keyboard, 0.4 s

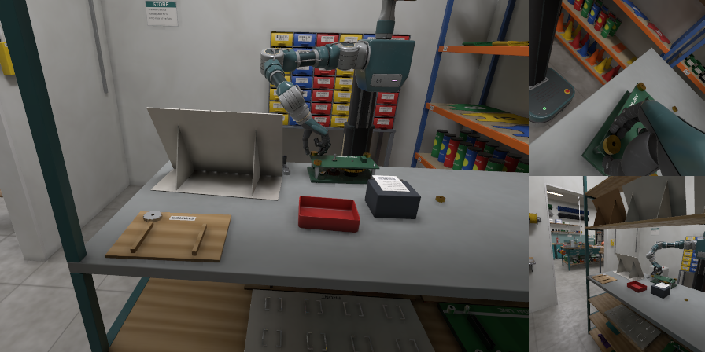R 198 372 1125, -1 100 0, 99 1 14, 34, tips 15 22 124, 24 71 125, 7 71 125, -10 40 66, -22 39 60. Base. Camera 455, 1 39 92, 100 -2 0

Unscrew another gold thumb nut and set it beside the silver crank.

> a1 w1 e41 x9 thumb 0 4 0 index 0 -4 0 middle 0 -5 0
